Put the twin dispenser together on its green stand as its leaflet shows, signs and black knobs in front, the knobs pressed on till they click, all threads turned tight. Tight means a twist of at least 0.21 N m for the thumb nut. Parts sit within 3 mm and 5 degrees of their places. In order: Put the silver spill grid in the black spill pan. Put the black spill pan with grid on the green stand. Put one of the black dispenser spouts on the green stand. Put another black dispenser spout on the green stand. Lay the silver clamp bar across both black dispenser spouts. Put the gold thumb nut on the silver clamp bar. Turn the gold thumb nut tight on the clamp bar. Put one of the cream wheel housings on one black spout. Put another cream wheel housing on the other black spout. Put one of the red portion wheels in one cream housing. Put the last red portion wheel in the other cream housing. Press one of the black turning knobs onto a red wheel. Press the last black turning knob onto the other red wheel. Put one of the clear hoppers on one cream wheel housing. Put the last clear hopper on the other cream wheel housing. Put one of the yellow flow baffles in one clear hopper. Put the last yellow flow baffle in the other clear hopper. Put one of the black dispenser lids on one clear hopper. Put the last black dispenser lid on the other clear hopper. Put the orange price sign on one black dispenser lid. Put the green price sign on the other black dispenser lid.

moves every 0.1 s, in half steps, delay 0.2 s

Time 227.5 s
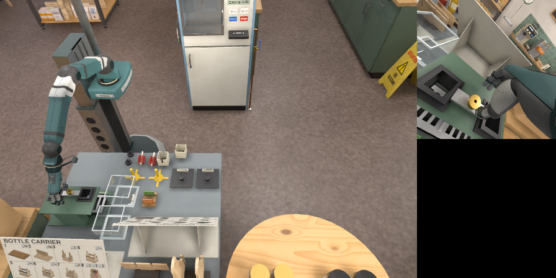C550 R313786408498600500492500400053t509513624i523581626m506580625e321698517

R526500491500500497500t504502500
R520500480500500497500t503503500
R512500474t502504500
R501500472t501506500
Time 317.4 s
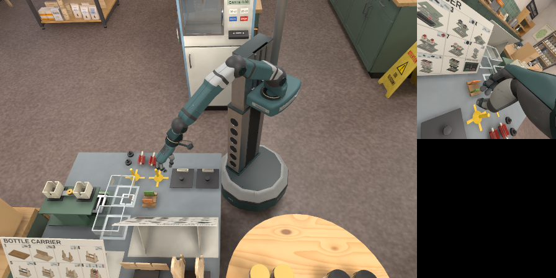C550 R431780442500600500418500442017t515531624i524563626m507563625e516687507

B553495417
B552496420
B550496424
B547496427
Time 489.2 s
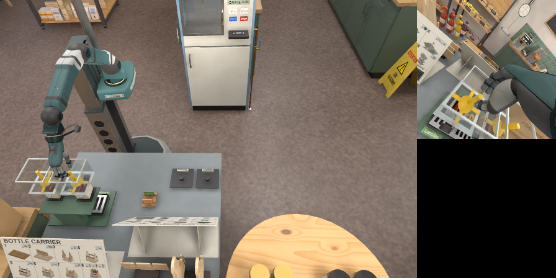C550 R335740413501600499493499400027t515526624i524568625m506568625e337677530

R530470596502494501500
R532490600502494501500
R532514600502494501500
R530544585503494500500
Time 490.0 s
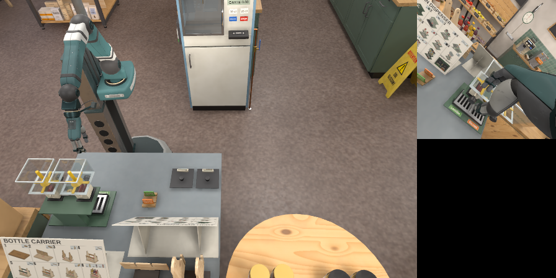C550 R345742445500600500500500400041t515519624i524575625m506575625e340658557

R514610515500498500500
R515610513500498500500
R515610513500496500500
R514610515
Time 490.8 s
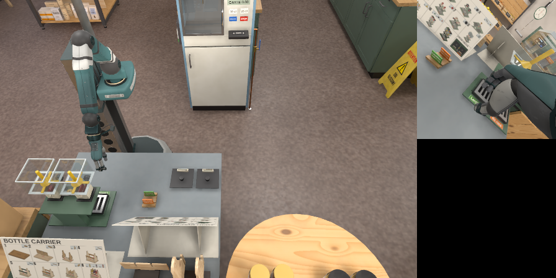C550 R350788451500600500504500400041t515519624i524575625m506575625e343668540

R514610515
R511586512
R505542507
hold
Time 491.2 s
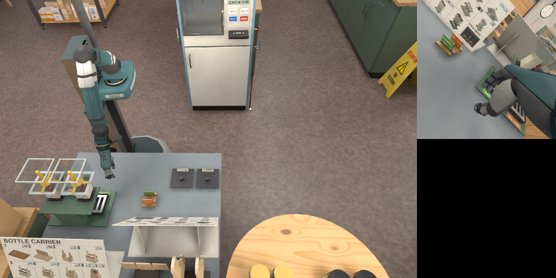C550 R353810454500600501506501400041t515519624i524575625m506575625e344680528

R500498500
hold
hold
hold
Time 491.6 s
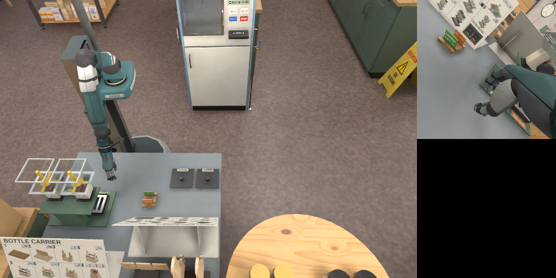C550 R353813454500600500506500400041t515519624i524575625m506575625e345683525

B505500499
B513500498
B524500497
B534500496
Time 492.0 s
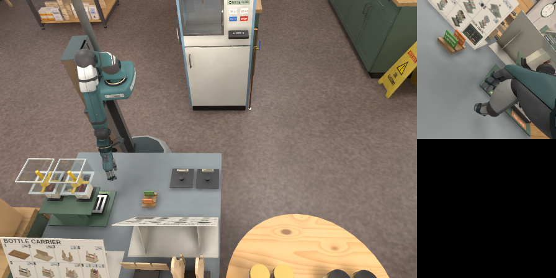C550 R354813454500600500506500400041t515519624i524575625m506575625e345683525

B543500495
B551500493
B558499492
B564499491
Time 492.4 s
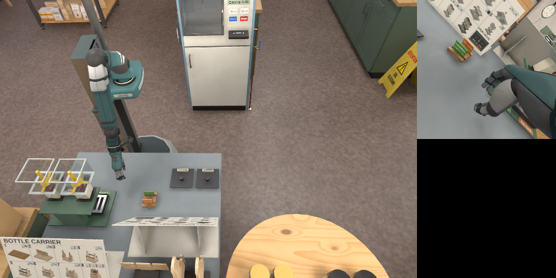C550 R368813455500600500505500400041t515519624i524575625m506575625e358683525

B568499492
B571500493
B573499492
B573499490
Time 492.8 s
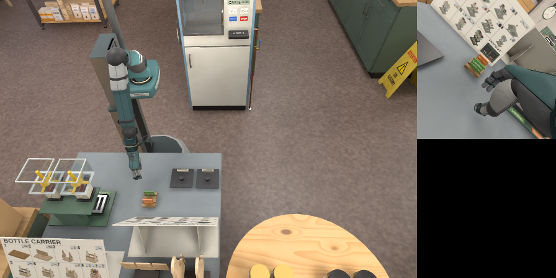C550 R388813455500600500503500400041t515519624i524575625m506575625e381683526

B571499491
B567500493
B562500493
B557500492
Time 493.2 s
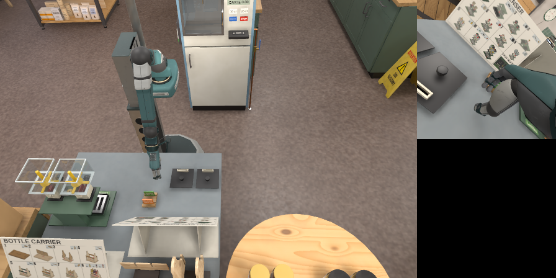C550 R417813454500600500500500400041t515519624i524575625m506575625e410683525

B550500493
B541500494
B532500496
B523500497
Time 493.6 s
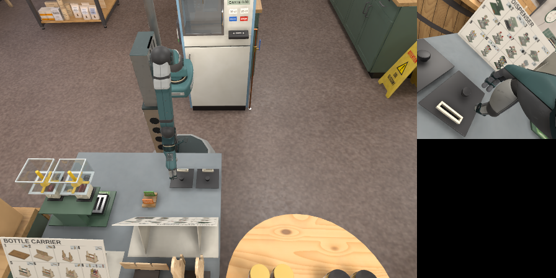C550 R437813454500600500498500400041t515519624i524575625m506575625e432683525

B513500498
hold
hold
hold
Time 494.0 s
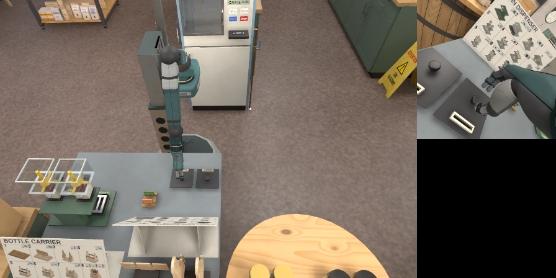C550 R444813453500600500497500400041t515519624i524575625m506575625e442683524

hold
R497514497500502500500
R491526495
R493522496
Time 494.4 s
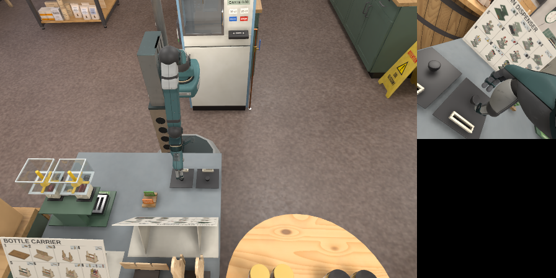C550 R444813453500600500497500400041t515519624i524575625m506575625e442683524

R497508497
hold
hold
hold
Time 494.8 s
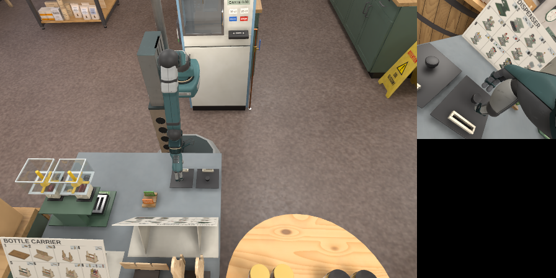C550 R443817453500600500497500400041t515519624i524575625m506575625e441686522

hold
hold
R500518500498502499500
R501534498
R501536498
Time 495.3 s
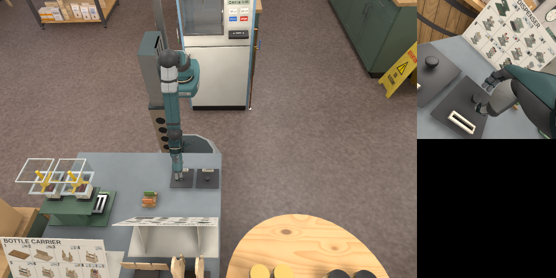C550 R443817453500600500497500400041t515519624i524575625m506575625e441686522

R503526500
R500512500
R500504500
hold
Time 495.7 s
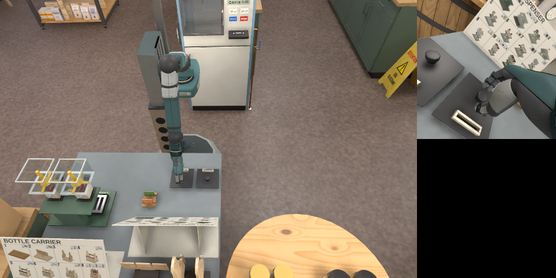C550 R443823452501600500496500400041t515519624i524575625m506575625e441691519

Rt500506500i500495500m500496500
hold
Ri500495500m500496500
Rt500504500i500495500m500496500
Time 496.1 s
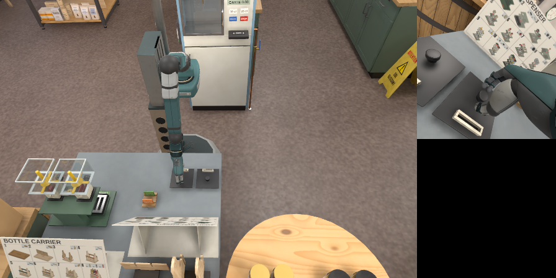C550 R443823452501600500496500400036t515521624i524572625m506573625e441691519

Rt500504500i500495500m500496500
Rt500504500i500495500m500496500
Rt500504500i500495500m500496500
Rt500504500i500495500m500496500
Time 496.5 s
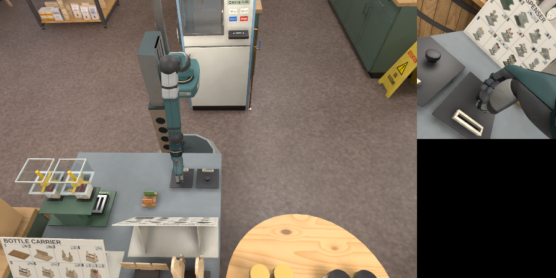C550 R443823452501600500496500400025t515527624i524566625m506568625e441691519

Rt500499500i500499500m500496500
Rm500496501
Rt500504499i500497499m500499500
Rt501512497i499494498m500498498
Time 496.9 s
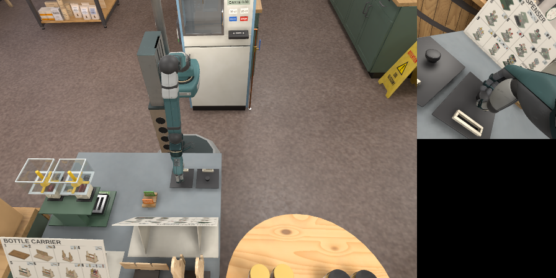C550 R443823452501600500496500400021t515527625i524563626m506564625e441691519

hold
Rt501512497i499494498m500497498
Rm500496498
hold
Rt501512497i499493498
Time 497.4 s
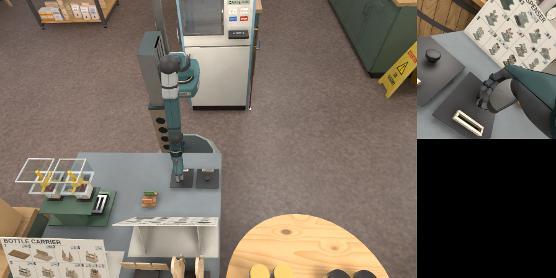C550 R443823452501600500496500400018t515529624i524562625m506564625e441691519

R500494500m499495499
R500470500
R500448500
R500458500502498501500t502514496i498492498m500495498
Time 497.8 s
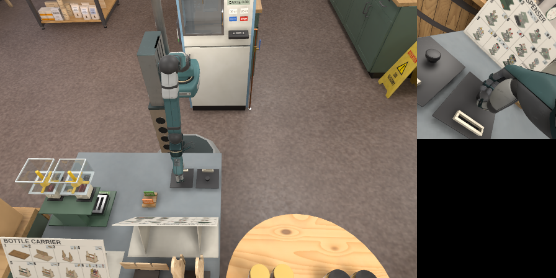C550 R443823452501600500496500400018t515530624i524562625m506563625e441691519

R500484503502498501500t502515496
R500498500m500494497
Ri499491497
hold
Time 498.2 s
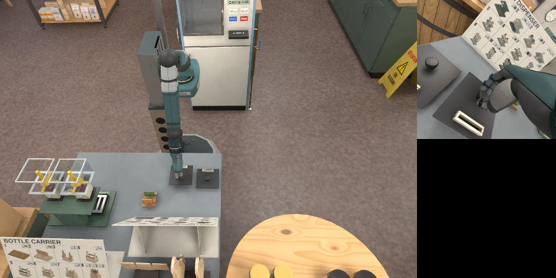C550 R443816452500600500497500400018t515530624i524562625m506563625e441686522

hold
hold
R500484500
R500466500t502514496i498493498m500495498
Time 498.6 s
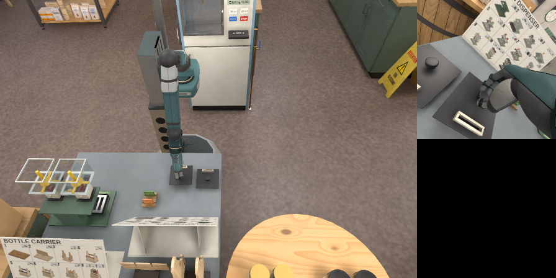C550 R443816452500600500497500400017t515530624i525561625m506563625e441685522

R500458500t502513496
R500458500m500496499
R500460500t502512497
R500462500
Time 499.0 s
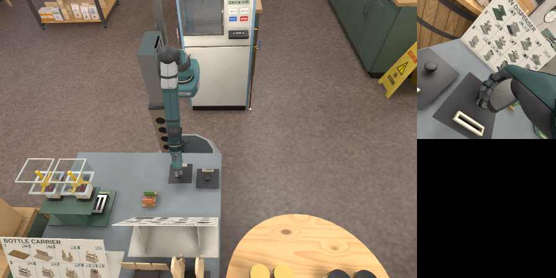C550 R443811452500600500497500400017t515530624i524562625m506563625e441682525

R500476500
R500490500
hold
hold
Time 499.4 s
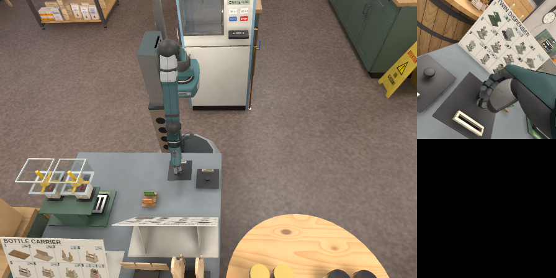C550 R443804452500600500497500400018t515530624i524562626m506563625e441677529

R500498500
hold
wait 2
R497462476
R496424454500502500500
